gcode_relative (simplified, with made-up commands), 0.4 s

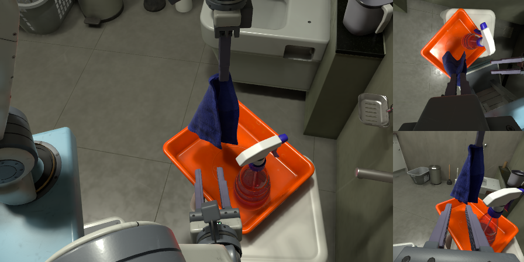R 611 94 754, 16 92 -36, 98 -18 -1, 29. L 681 238 866, -7 -16 -99, -23 -96 17, 7. Camera 551 -170 1353, 9 52 -85, 97 -25 -6

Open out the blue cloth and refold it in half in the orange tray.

T1 G91 G1 X1.2 Y4.5 Z-3.0 A-0.2 B-0.8 C0.6 S26.4
T2 G91 G1 X-0.9 Y-0.8 Z1.8 A-0.6 B-1.1 C-5.7 S6.6
